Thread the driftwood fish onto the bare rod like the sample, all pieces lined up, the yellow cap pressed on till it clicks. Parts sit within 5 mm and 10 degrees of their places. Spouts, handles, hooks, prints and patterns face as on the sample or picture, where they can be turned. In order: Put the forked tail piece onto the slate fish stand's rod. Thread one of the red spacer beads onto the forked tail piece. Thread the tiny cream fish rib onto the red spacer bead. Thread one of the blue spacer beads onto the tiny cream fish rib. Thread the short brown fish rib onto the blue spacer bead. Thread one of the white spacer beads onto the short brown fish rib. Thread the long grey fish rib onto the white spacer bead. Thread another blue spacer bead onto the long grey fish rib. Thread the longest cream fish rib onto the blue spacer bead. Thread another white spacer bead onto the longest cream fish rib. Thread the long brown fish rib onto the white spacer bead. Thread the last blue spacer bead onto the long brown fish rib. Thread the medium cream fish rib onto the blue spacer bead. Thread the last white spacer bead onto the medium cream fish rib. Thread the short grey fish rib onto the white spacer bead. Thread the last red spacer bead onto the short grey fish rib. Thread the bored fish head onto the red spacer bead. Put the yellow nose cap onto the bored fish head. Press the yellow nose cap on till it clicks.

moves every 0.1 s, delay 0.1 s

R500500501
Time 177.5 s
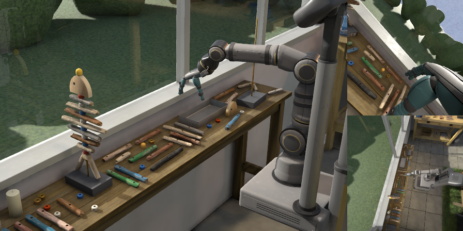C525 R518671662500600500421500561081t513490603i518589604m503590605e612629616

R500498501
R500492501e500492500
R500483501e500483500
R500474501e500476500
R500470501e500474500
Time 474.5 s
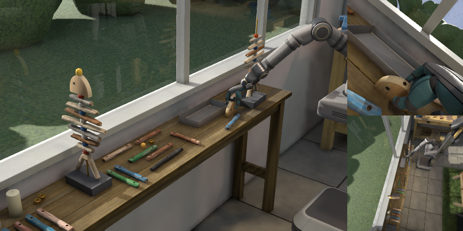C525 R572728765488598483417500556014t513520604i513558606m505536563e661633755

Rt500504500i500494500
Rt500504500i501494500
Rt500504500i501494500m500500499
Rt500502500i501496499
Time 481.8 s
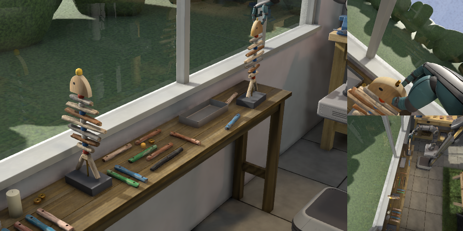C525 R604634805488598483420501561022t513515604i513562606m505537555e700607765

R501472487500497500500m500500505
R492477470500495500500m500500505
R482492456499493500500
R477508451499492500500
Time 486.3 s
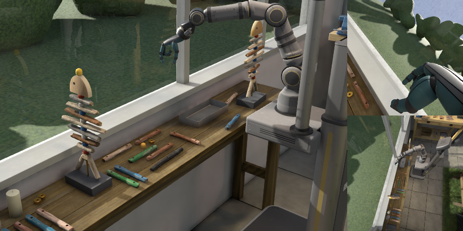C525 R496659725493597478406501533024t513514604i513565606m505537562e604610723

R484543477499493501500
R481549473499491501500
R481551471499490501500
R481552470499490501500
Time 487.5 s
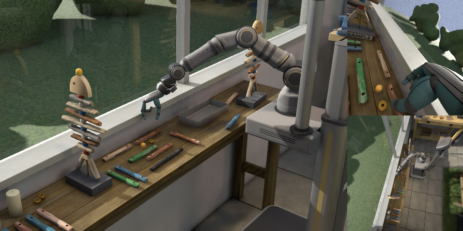C525 R477712694500597474400501503024t513514604i513565606m505537562e575633723

R484544479
R485536486
R488526492
R493514497
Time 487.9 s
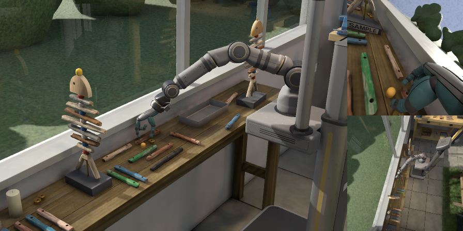C525 R471728686500597474400500502024t513514604i513565606m505537562e566649716

R497506500
hold
hold
hold
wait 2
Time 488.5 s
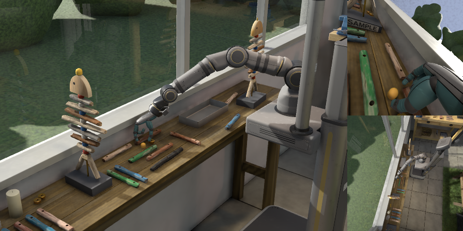C525 R470730686499597474400500502024t513514604i513565606m505537562e566651715

R500498501
hold
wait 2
R501507497t500503500i500496500
R500515493t500505500i500493500
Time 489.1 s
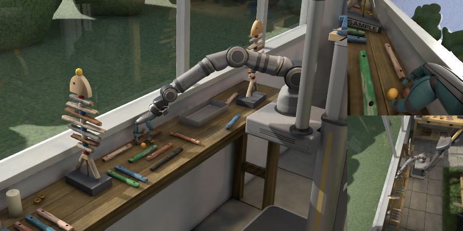C525 R470730685499597474400500502023t513515604i513564606m505537562e566651715

R500518493t500505500
R500513496t500505500i500493500
R501507498t500504500i500493500
Rt500504500i500493500
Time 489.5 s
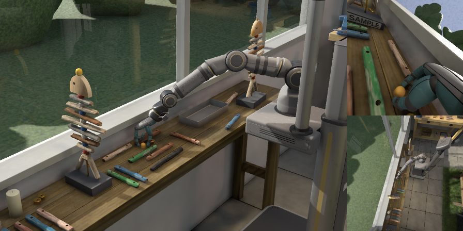C525 R470736683499597474400500502013t513520605i513555606m505537562e565655713

Rt499504500i500493500
Rt499501500i500497499
Rt500505499i501493498m500500499
Rt501510497i502489496m500500497
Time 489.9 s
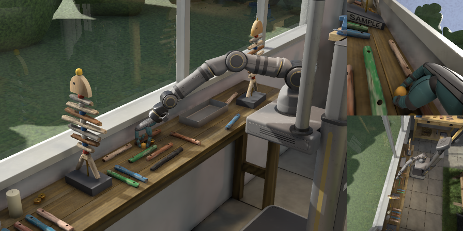C525 R470736683499597474400500502011t513521605i513551606m505537562e565655713

Rt501514496i502487495
R500497501m500500497
R500486501t501514497i502487496m500500497
R501473502
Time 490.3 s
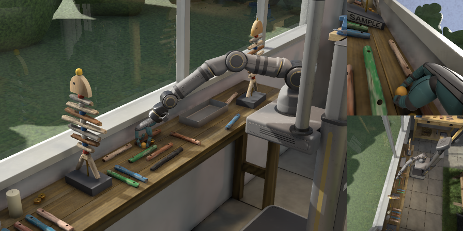C525 R470735683499597474400500502009t513522604i513550605m505537558e565655713

R507458508m500500497
R514449516500501500500
R521445525500503500500
R527446531499504499500m500500498
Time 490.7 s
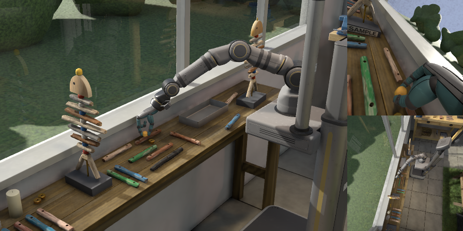C525 R474719688499597475400499503009t513523605i513551606m505537556e570640717

R531449535499505499500
R533451538500506499500
R534453539500506499500m500500498
R534455540500506499500
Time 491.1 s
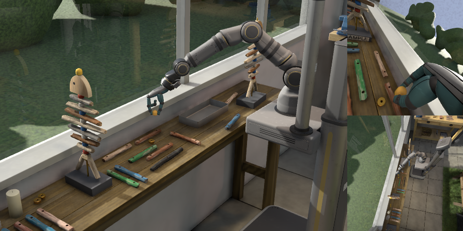C525 R483703699497597474400500509009t513523605i513551606m506537554e580627722

R535457541500506500500
R536458542500506500500
R537459542500506499500
R538460543500506499500
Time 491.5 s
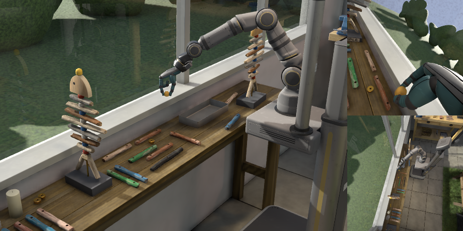C525 R498686715495597475402499518009t513523605i513551606m506537553e599613726

R538462544500507499500
R539463545500507500500
R539465545500506499500
R540466546500506499500
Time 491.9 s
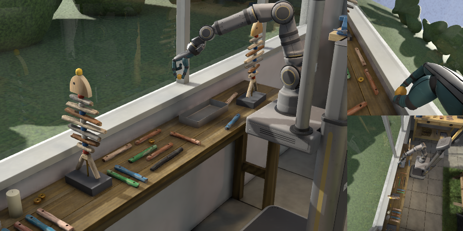C525 R510674728493597475403499525009t513523605i513551606m506537553e611607724

R540467546499506499500
R541468547499506500500
R542469546500506500500
R543470545500506500500
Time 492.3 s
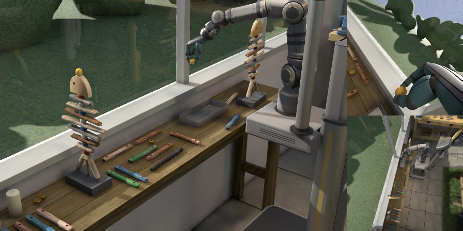C525 R524663744492597475405500532009t513523605i513551606m506537553e621604715

R545470543500507500500
R546470542500507500500
R547471541500507499500
R548472540500506499500e502500492
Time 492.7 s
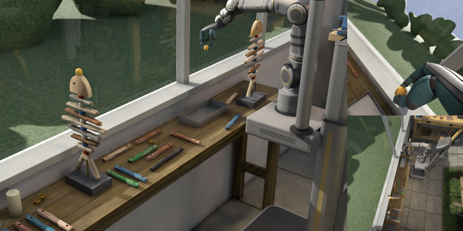C525 R542651761489597477409499541009t513523605i513551606m506537553e626604707

R549472539500506499500
R550473538500506500500
R551473536500506500500
R552474536500506500500
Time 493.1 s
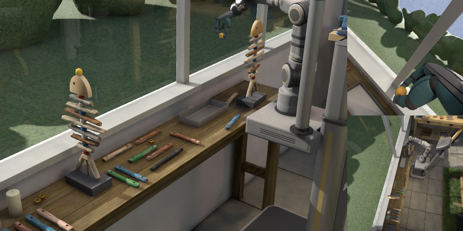C525 R558642773487597478412499547009t513523605i513551606m506537553e627604705

R553475535499507499500
R553476535500506499500
R554477536500506499500
R554479536
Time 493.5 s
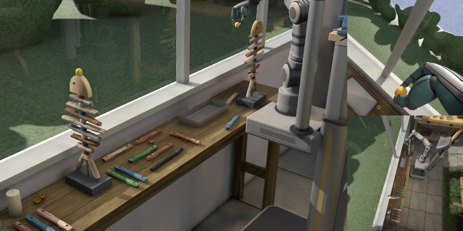C525 R577633785486597478416500554009t513523605i513551606m506537553e627604709

R551482535500503500500
R547485532t502513496
R538490526
R528493519
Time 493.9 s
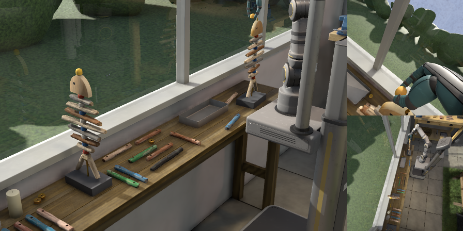C525 R597626797485597479418500557009t513523604i513551606m506537553e629604720

R515497511
R506499505
hold
hold
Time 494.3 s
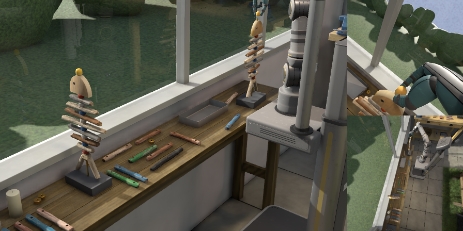C525 R601626800485597479418500557009t514523604i513551606m506537553e629605723

hold
hold
R499500501
R498501501
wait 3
R499502501
R499504501
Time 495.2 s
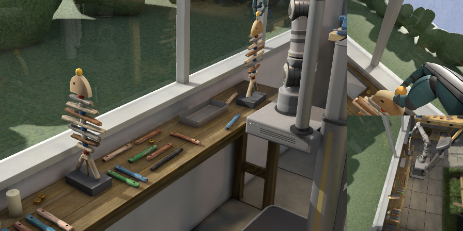C525 R601626800485597479418500557009t514523604i513551606m506537553e629605723

R498505501
R499505501
R499505501
R500505501
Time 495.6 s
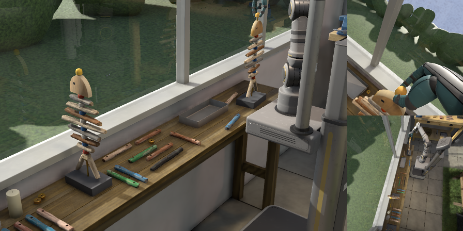C525 R600628800485597479418500557009t514523604i513551606m506537553e629605723

R500505501
R500504500
hold
hold
